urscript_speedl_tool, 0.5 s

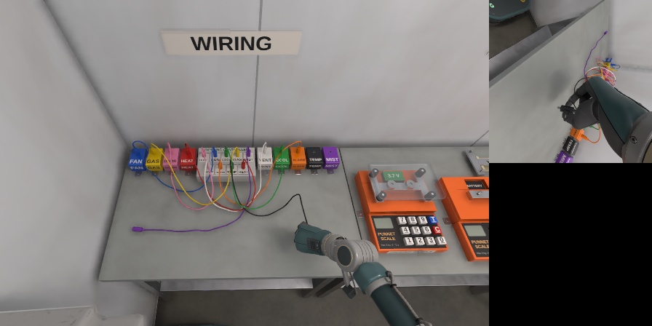R 204 831 285, 22 76 62, -97 25 4, 5, tips 15 30 124, 16 55 126, 6 45 63, -10 43 56, -22 42 51. Base. Camera 910, 1 84 54, 100 -1 0

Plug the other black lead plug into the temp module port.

speedl(in_tool([0.066, -0.124, 0.084, 0.07, -0.36, -0.52]), a=5)
rq_move(255)
set_thumb([0.000, 0.000, 0.000])
set_index([0.000, 0.000, 0.000])
set_middle([0.000, 0.000, 0.000])
set_ring([0.000, 0.000, 0.000])
set_little([0.000, 0.000, 0.000])
set_base([0.000, 0.000, 0.000])
